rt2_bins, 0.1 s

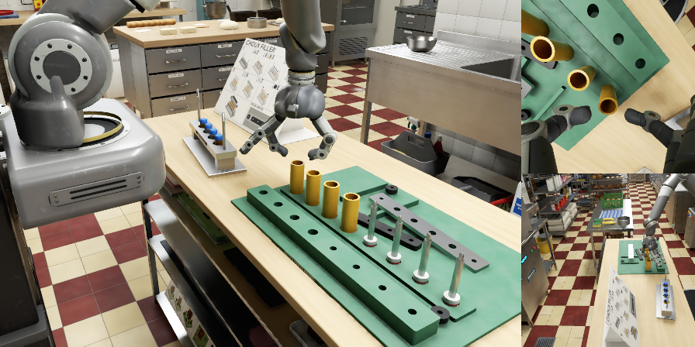R 551 143 951, 0 0 -100, -66 75 0, 48, tips 0 -37 158, 30 124 157, 0 34 161, -30 125 157. Base. Camera -19 -650 1375, 46 78 -44, 86 -51 0

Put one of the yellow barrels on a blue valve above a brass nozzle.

0 128 128 128 128 128 128 175 128 128 128 128 128 128 128 128 128 128 128 128 128 128 128
